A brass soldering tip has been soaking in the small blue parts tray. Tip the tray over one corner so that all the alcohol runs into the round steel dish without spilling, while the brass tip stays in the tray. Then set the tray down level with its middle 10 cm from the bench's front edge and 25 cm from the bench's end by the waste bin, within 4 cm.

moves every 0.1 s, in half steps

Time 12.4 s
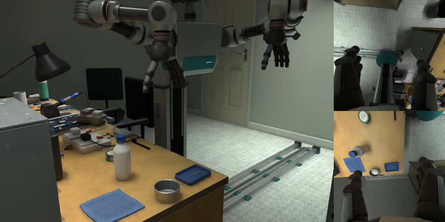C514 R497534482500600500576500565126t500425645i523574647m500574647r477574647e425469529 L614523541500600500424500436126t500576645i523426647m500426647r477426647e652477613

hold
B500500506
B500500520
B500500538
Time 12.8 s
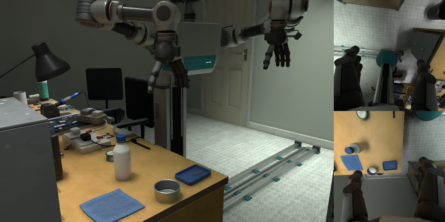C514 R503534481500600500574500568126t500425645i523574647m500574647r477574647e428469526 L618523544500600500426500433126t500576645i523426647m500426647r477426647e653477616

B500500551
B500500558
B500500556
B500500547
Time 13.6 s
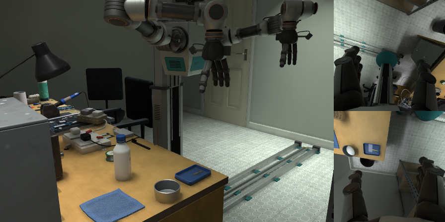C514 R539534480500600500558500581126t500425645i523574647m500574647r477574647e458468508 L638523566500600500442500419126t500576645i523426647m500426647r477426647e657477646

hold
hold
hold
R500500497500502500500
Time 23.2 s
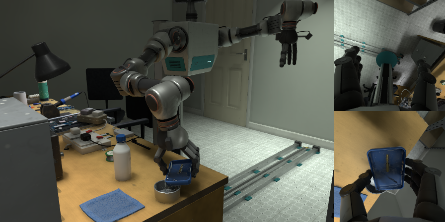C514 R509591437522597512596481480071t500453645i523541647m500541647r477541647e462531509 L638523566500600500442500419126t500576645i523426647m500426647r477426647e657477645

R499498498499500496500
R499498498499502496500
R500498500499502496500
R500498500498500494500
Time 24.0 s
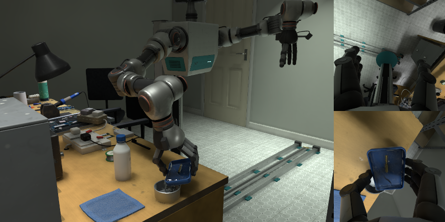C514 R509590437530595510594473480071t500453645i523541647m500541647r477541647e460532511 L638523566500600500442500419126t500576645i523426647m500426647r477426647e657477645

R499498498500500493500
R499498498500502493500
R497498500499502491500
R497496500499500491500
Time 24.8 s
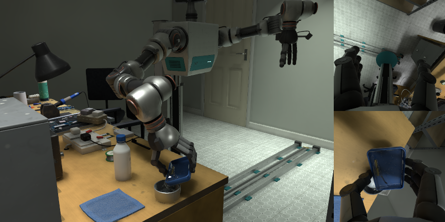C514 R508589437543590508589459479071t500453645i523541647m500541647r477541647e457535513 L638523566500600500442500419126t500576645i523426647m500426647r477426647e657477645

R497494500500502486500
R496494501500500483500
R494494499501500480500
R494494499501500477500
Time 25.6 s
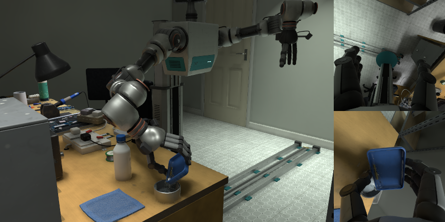C514 R506585437570570509570433477071t500453645i523541647m500541647r477541647e457540517 L638523566500600500442500419126t500576645i523426647m500426647r477426647e657477645

R490494502504500471500
R490496500502500472500
R490496500503500473500
R490494502504500475500
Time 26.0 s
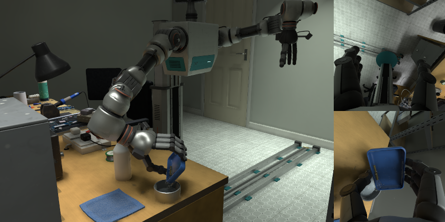C514 R504584437584553510554420475071t500453645i523541647m500541647r477541647e459541516 L638523566500600500442500419126t500576645i523426647m500426647r477426647e657477645

R491496501503500476500
R493498500502500482500
R494498502501500487500
R496498501501500492500
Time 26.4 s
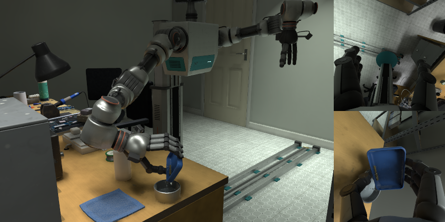C514 R502583437590542510543414474071t500453645i523541647m500541647r477541647e462541514 L638523566500600500442500419126t500576645i523426647m500426647r477426647e657477645

hold
hold
R500500500500500500500
hold
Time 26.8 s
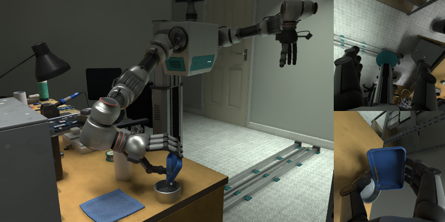C514 R502583437591541511542413474071t500453645i523541647m500541647r477541647e463540514 L638523566500600500442500419126t500576645i523426647m500426647r477426647e657477645

hold
hold
hold
hold
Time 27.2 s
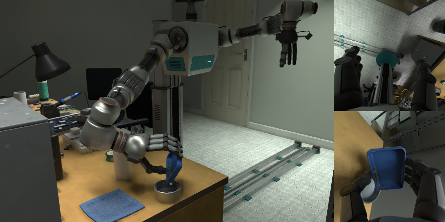C514 R502583437591541511542413474071t500453645i523541647m500541647r477541647e463540514 L638523566500600500442500419126t500576645i523426647m500426647r477426647e657477645

hold
hold
hold
R501500502500500503500
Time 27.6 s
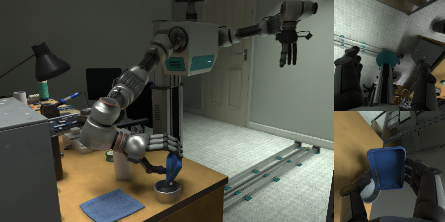C514 R502583437590541511543413474071t500453645i523541647m500541647r477541647e463540514 L638523566500600500442500419126t500576645i523426647m500426647r477426647e657477645

R504500502499500508500
R506502501499500516500
R510502500498500521500
R513502501496500529500
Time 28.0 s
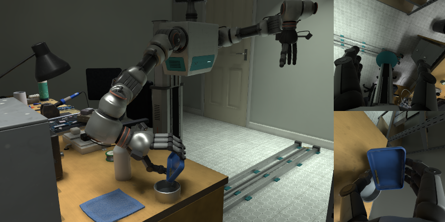C514 R504584437584553510554420475071t500453645i523541647m500541647r477541647e460542516 L638523566500600500442500419126t500576645i523426647m500426647r477426647e657477645

R514502502496500532500
R514502502494500533500
R514504502495500535500
R512504506495500535500
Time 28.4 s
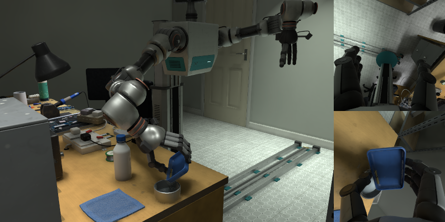C514 R507585438567574508574436478071t500453645i523541647m500541647r477541647e456541518 L638523566500600500442500419126t500576645i523426647m500426647r477426647e657477645

R510506510495502535500
R505508521497504534500
R502508530497506534500e470488513
R497508541497510534500
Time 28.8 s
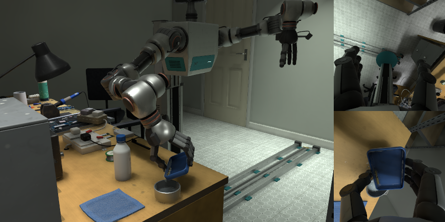C514 R507587443545589504587457476071t500453645i523541647m500541647r477541647e450538520 L638523566500600500442500419126t500576645i523426647m500426647r477426647e657477645

R494508551497512534500
R490510558499512533500
R488510562500514532500
R485510566502516530500
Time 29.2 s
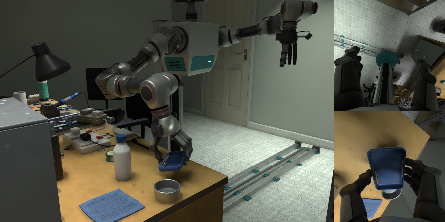C514 R504589456521598499592480467071t500453645i523541647m500541647r477541647e444538526 L638523566500600500442500419126t500576645i523426647m500426647r477426647e657477645

R482510569503516529500
R479508571504516527500
R479506571503516522500
R479506571503516515500
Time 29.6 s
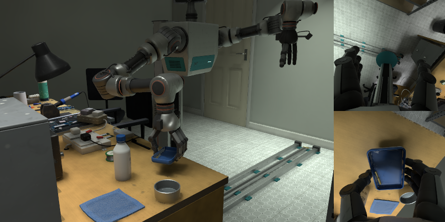C514 R500591472503600499589497455071t500453645i523541647m500541647r477541647e439539532 L638523566500600500442500419126t500576645i523426647m500426647r477426647e657477645

R478508569503516508500
R479514564502514503500
R480520555501512502500
R483526546501510502500
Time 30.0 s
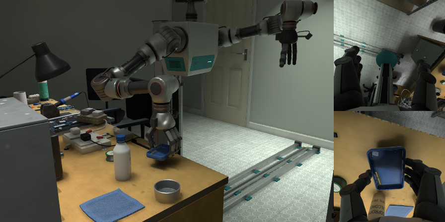C514 R495595485500600499584499446071t500453645i523541647m500541647r477541647e434544544 L638523566500600500442500419126t500576645i523426647m500426647r477426647e657477645

R488530535502508499500
R492530523502506499500
R496528512
R499524506501502502500
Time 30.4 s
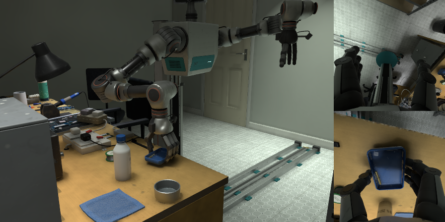C514 R493601490500600500582500443071t500453645i523541647m500541647r477541647e432547550 L638523566500600500442500419126t500576645i523426647m500426647r477426647e657477645

R498520501
R500512500
R500506500
R500502500
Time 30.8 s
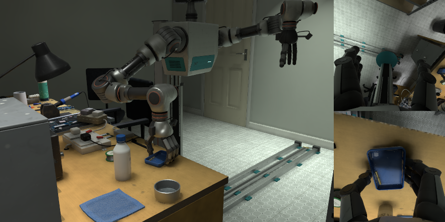C514 R493603490500600500582500442071t500453645i523541647m500541647r477541647e433547550 L638523566500600500442500419126t500576645i523426647m500426647r477426647e657477645

hold
hold
Rm500493499r500493499
Rt500505500i500497500m500497500r500497500
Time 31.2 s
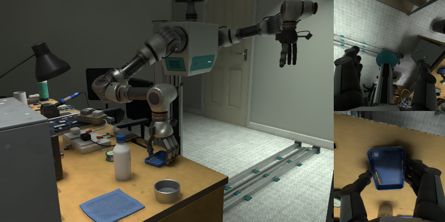C514 R493603490500600500582500442070t500453645i523541647m500541647r477541647e433547550 L638523566500600500442500419126t500576645i523426647m500426647r477426647e657477645

Rt500499500i500501500m500501500r500501500
hold
Rt500499500i500502500m500502500r500502500
Rt500498500i500502500m500502500r500502500
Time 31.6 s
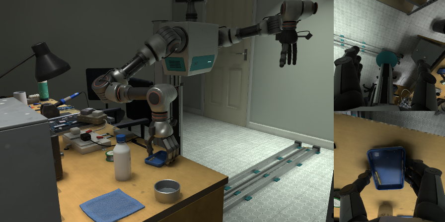C514 R493603490500600500582500442074t500451645i523543647m500543647r477543647e433547550 L638523566500600500442500419126t500576645i523426647m500426647r477426647e657477645

Rt500497500i500504500m500504500r500504500
Rt500494500i500508500m500508500r500508500
Rt500497500i500507500m500507500r500507500
Rt500499500
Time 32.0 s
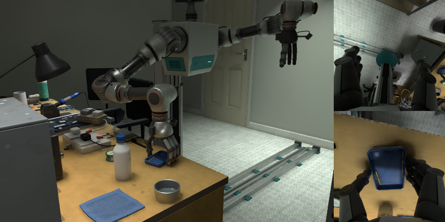C514 R493603490500600500582500442085t500447645i523550647m500549647r477549647e433547550 L638523566500600500442500419126t500576645i523426647m500426647r477426647e657477645

Rt500502500i500501500m500501500r500501500
R500494500t500496500i500505500m500505500r500505500
R500482500t500490500i500510500m500510500r500510500
R500464500t500487501i500515500m500515500r500515500
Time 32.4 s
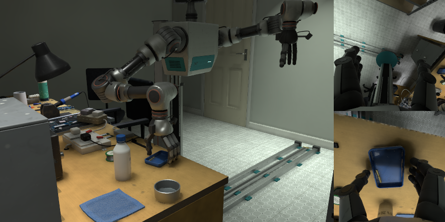C514 R493601490500600500582500442096t500443645i523556647m500556647r477556647e433547550 L638523566500600500442500419126t500576645i523426647m500426647r477426647e657477645

R500444500t500483500i500518500m500516500r500516500
R500430500t500487501i500510501m500515500r500515500
R500420500t500491500i500509499e486460476
R500424500500500500500t500494499e482450474
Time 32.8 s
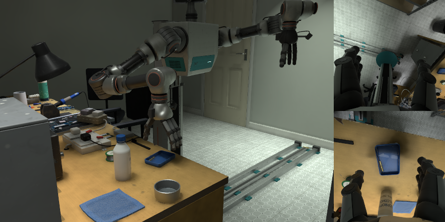C514 R493585490500600500582500442126t500428646i523572647m500574647r477574647e431542547 L638523566500600500442500419126t500576645i523426647m500426647r477426647e657477645

R500434500t500496499m500501500r500501500e491468480
R499450498
R500468500
R500484500
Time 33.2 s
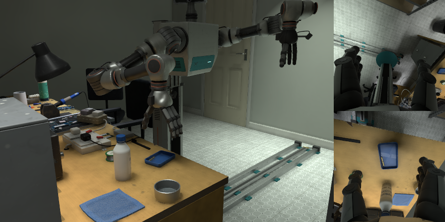C514 R493575490500600500582500442126t500424645i523574646m500574647r477574647e430538544 L638523566500600500442500419126t500576645i523426647m500426647r477426647e657477645

hold
hold
hold
hold
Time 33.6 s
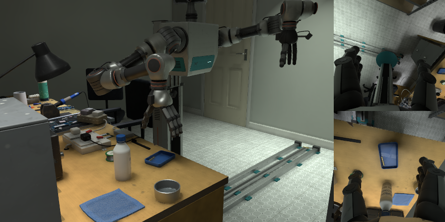C514 R493575490500600500582500442126t500424645i523574646m500574647r477574647e430537544 L638523566500600500442500419126t500576645i523426647m500426647r477426647e657477645

hold
hold
hold
hold
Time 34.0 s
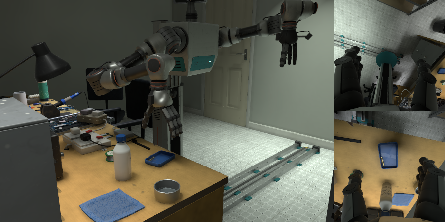C514 R493575490500600500582500442126t500424645i523574646m500574647r477574647e430537544 L638523566500600500442500419126t500576645i523426647m500426647r477426647e657477645

hold
hold
hold
hold
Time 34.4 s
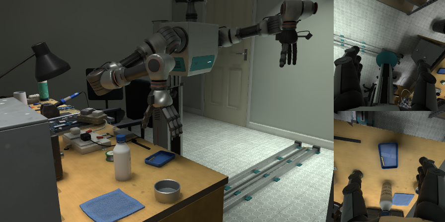C514 R493575490500600500582500442126t500424645i523574646m500574647r477574647e430537544 L638523566500600500442500419126t500576645i523426647m500426647r477426647e657477645

hold
hold
hold
hold
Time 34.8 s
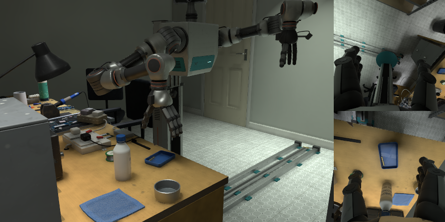C514 R493575490500600500582500442126t500424645i523574646m500574647r477574647e430537544 L638523566500600500442500419126t500576645i523426647m500426647r477426647e657477645

hold
hold
hold
hold
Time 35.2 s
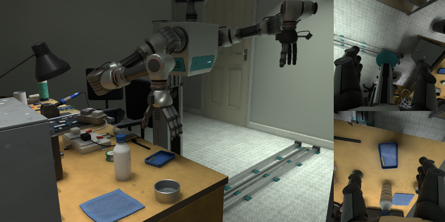C514 R493575490500600500582500442126t500424645i523574646m500574647r477574647e430537544 L638523566500600500442500419126t500576645i523426647m500426647r477426647e657477645

done
